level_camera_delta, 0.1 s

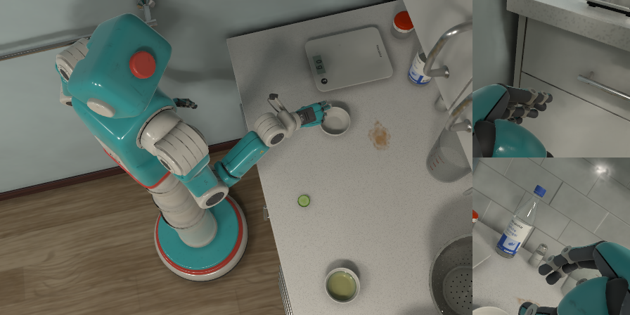R 121 1130 537, 37 79 49, 88 -47 9, 24, tips 10 14 82, 15 48 83, 4 48 82, -6 26 44, -14 26 40. L -242 1354 630, 76 45 -48, -50 -7 -86, 63, tips 10 8 81, 14 -69 82, 3 -70 83, -8 -70 80, -19 -69 68. Camera 2201, -7 94 34, 100 7 0

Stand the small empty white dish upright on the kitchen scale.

R500522500500500500501t500501500i500500500m500501501r500500500l500500499 L500521500500500500500
